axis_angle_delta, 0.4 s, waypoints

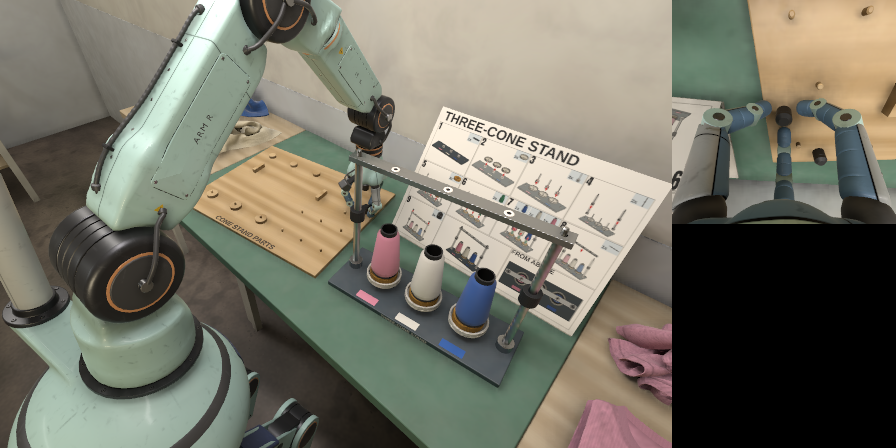R 491 -67 809, 0 0 -100, 57 82 0, 34, tips 0 -25 146, 22 13 147, -21 12 147. Base. Camera -157 -409 1397, 62 42 -66, 55 -84 -1

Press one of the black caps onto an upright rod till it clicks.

position: 0.0 0.0 0.0; gripper: 2.2; thumb: 0.0 0.6 0.0; index: -0.5 -0.4 0.0; middle: 0.6 -0.4 0.0
base: 0.0 0.0 0.0
